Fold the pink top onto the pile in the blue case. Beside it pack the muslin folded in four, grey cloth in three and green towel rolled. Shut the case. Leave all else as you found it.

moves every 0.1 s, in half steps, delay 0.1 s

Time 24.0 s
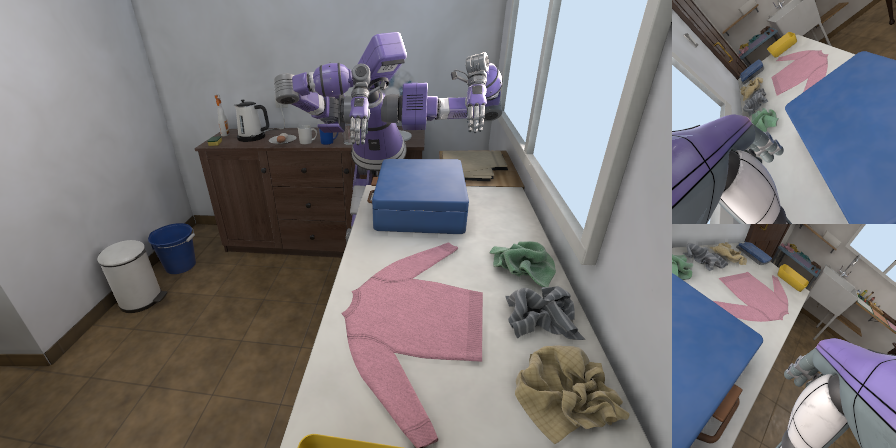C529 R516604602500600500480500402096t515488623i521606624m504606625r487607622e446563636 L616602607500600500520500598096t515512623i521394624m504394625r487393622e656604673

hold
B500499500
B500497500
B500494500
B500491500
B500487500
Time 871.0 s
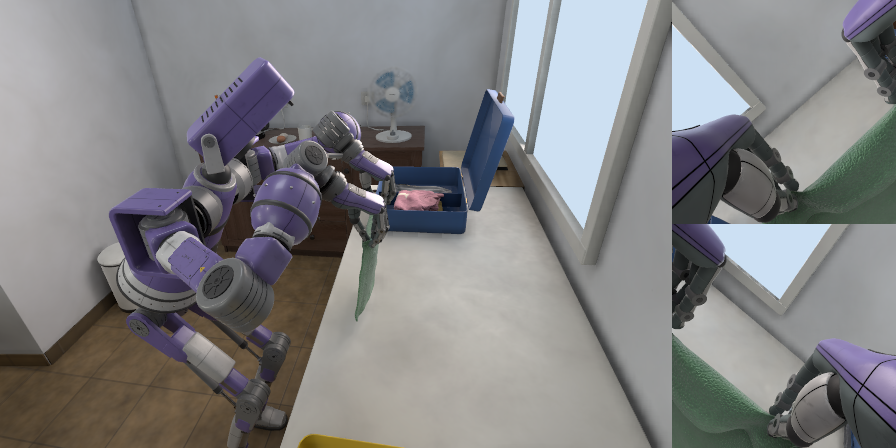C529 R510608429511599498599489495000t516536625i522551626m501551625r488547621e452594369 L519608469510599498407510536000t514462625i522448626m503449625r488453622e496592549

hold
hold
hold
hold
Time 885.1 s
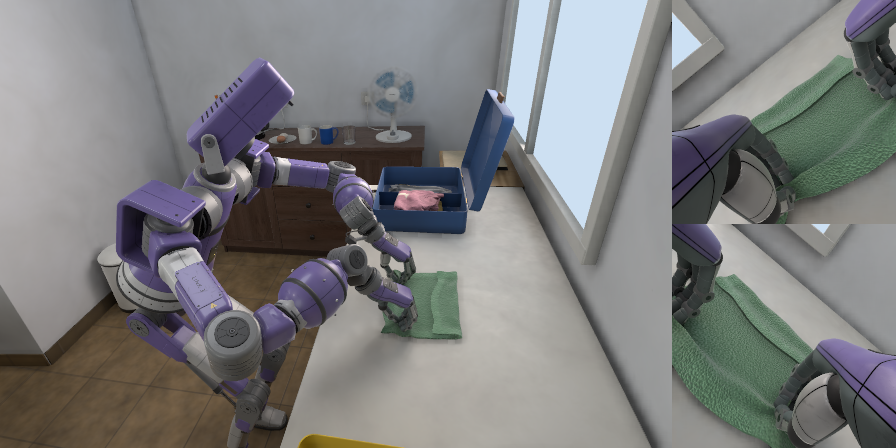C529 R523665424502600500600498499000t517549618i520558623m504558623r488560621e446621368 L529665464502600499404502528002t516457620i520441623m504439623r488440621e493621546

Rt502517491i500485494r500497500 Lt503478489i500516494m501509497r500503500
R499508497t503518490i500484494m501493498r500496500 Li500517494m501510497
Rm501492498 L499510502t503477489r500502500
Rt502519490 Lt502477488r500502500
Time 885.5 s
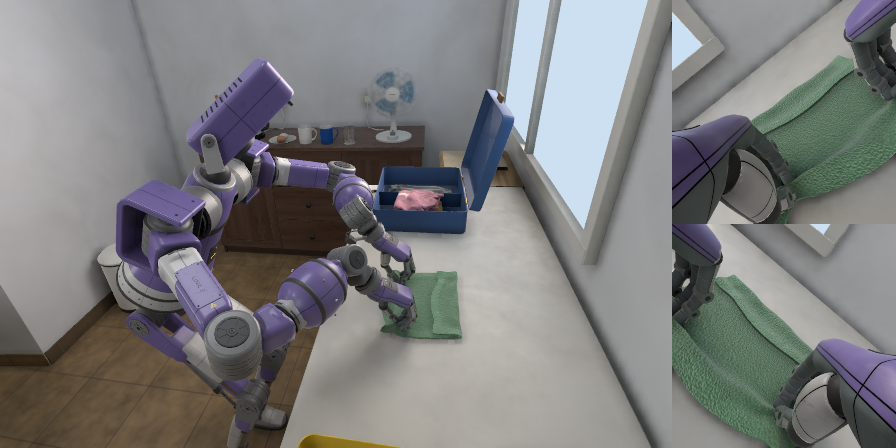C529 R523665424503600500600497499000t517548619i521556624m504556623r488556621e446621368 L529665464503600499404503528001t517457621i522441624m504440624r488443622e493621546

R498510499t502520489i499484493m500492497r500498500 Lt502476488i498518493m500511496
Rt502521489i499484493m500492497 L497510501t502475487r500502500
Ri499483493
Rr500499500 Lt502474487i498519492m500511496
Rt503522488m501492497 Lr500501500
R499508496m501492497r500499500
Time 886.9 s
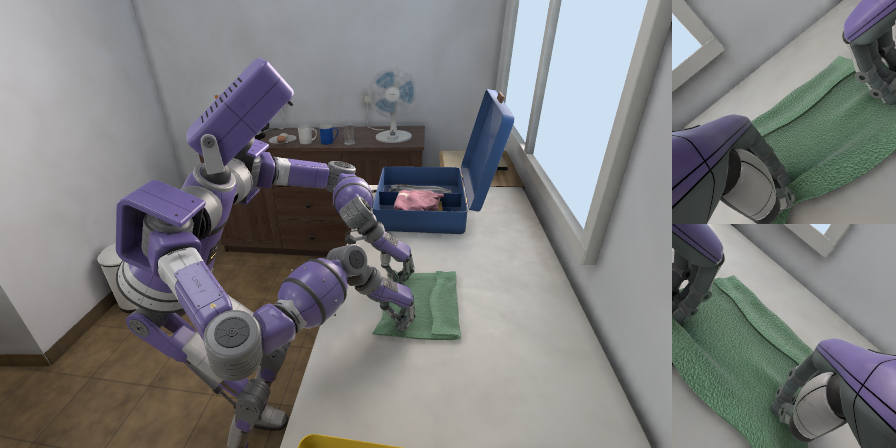C529 R523665424502600500600498500000t514553618i521554624m504552623r488551621e446621368 L529665464503600499404503528000t514457622i516441625m503442625r488447622e493621546

R503502499500500500500t501491506i501498501m500498502r500496500 L502500501500500500500
hold
Rt501494504i500495500m500496501 Lt505473485
Rt501496503i500493499m500495500 L500504500
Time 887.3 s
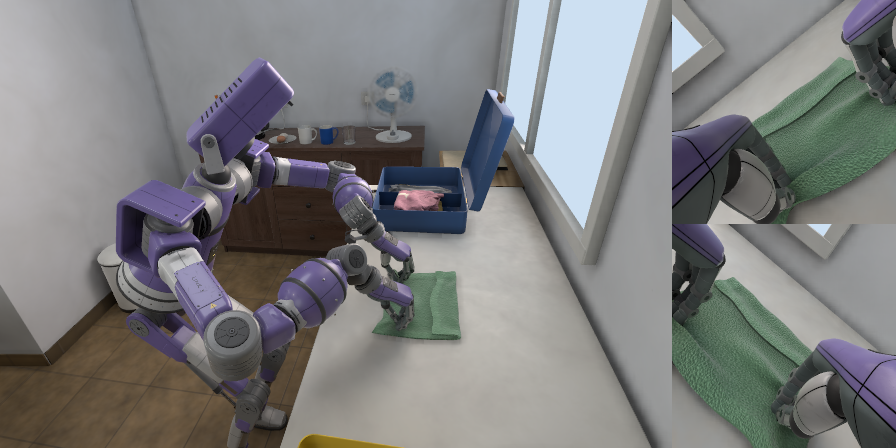C529 R523665424503600501600497500000t514550622i521555626m504551625r488548621e446621368 L529664463503600499404503529000t514457622i516441625m503442625r488447622e493621546

Rt501497502i500493498
Rt502500500i499493498m501496498
R499506497t502510495i498488495m501494496
R498498499t502504498i498492497m501498498r499504501 L502500501
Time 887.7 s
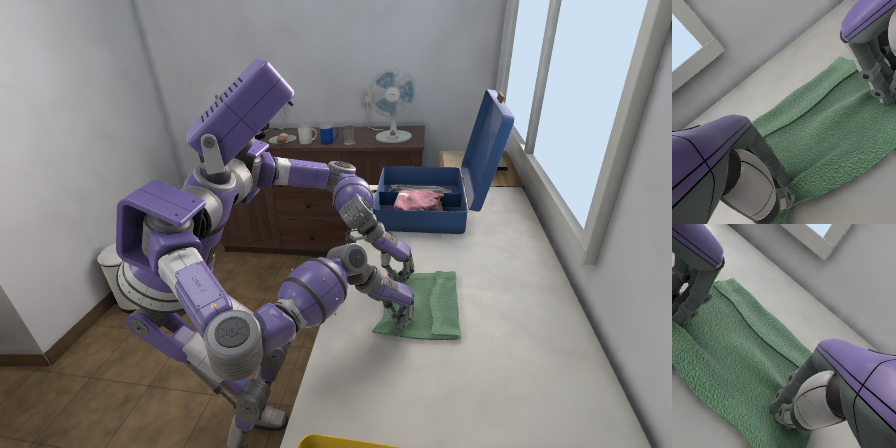C529 R524664424503600500600497500000t514549623i522554627m503549626r488547621e446621368 L529664463503600499404503528000t514457622i516441625m503442625r488447622e493621546

R498490499t501489501i499504499m500511501r499511501 L504496499
R498482499499502504500t501478502i500512500m500514500r499523502 L506492500
R494478500500504506500t502479502i500514500m500515500r500518500 L505490497
R491484503t500482501i499511499m500512499 L504490499
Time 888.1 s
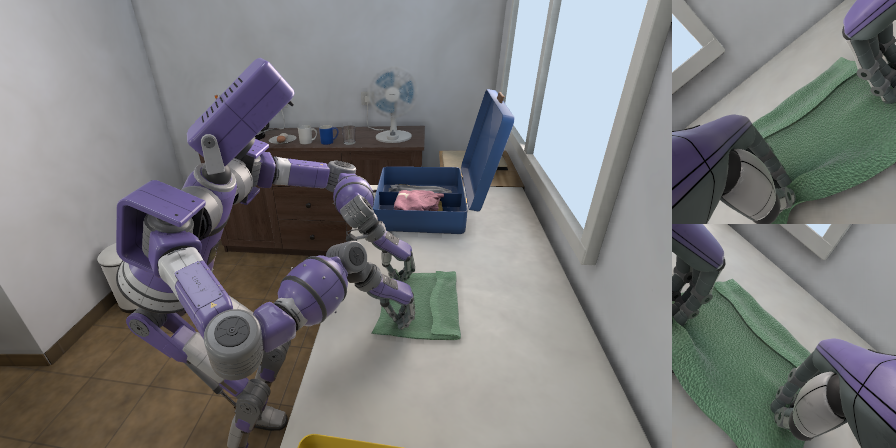C529 R523662424501600500600499499009t515537624i522561626m504560626r487564623e447620368 L530663463502600499404503528000t514457622i516441625m503442625r488447622e493620546

R491490503499502502500 L504490499
R491494501 L504490499
R491498501i500501500 L505490497
R491500501 L505490497
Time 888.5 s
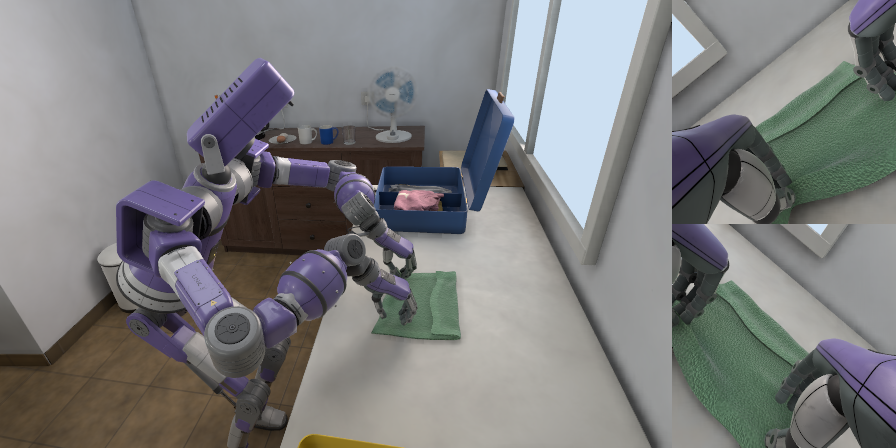C529 R521660425500600500600500498029t515525624i521569625m504569625r487570622e447619368 L531662463502600499404503528000t514457622i516441625m503442625r488447622e494619546

R493502502 L504492499
R497502501 L504492499
R500504500 L504492499
L504494499
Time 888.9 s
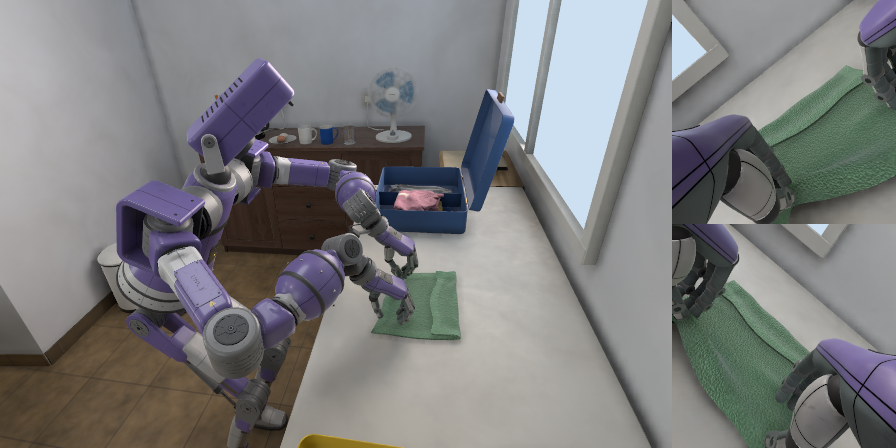C529 R520660425500600500600500498030t515524624i521569625m504570625r487570622e447619368 L532660463503600499404503528000t514457622i516441625m503442625r488447622e494619545

hold
L500498500
hold
hold
hold
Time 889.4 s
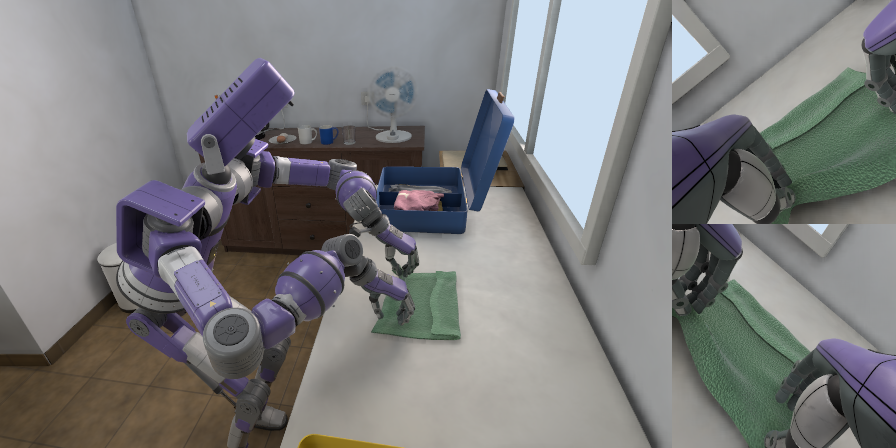C529 R520660425499600500600501498030t515524624i521569625m504570625r487570622e446620368 L532659463503600499404503528000t514457622i516441625m503442625r488447622e494618545

R499508502
R499516502500502500500
R499518502
R499514502
R500510500
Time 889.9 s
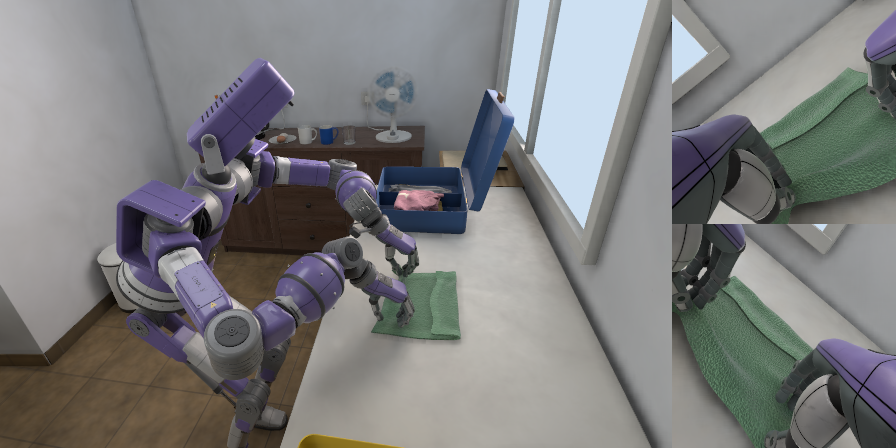C529 R520663425499600500600501497030t515524624i521569625m504570625r487570622e446621368 L532659463503600499404503528000t514457622i516441625m503442625r488447622e494618545

R500506500
hold
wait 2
R500504500
R500506500
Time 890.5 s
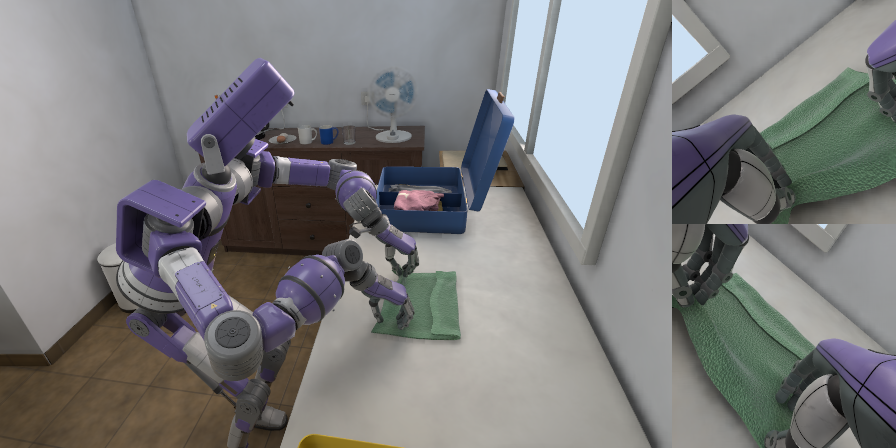C529 R520664425499600500600501497030t515524624i521569625m504569625r487570622e446622368 L532659463503600499404503528000t514457622i516441625m503442625r488447622e494618545

R500506500
R500508500
Rm501500500
hold
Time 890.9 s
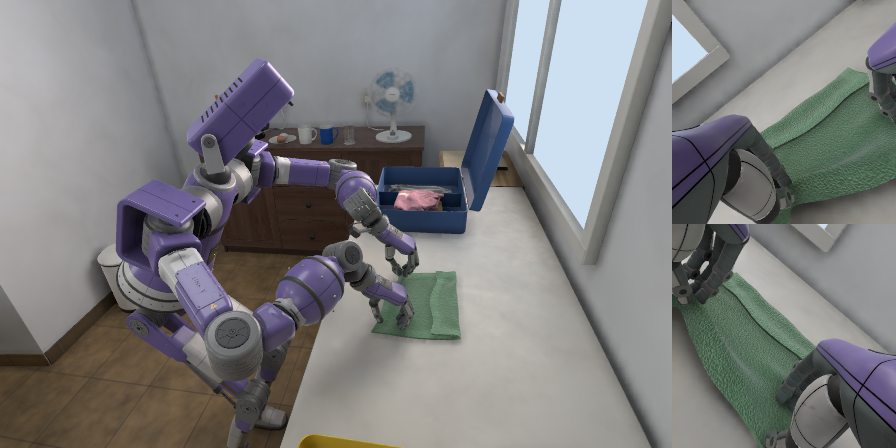C529 R520665425500600500600500497030t515524624i521569625m504569625r487570622e446622368 L532659463503600499404503528000t514457622i516441625m503442625r488447622e494618545

Rt501501501m501500501
Ri500501501
hold
Rm500501501
hold
Rm499501500
Rt500505500i500496500m499497500r500496500
Rt500507500i500494500m500495500r500494500
Rt500508500i500493500m500495500r500494500
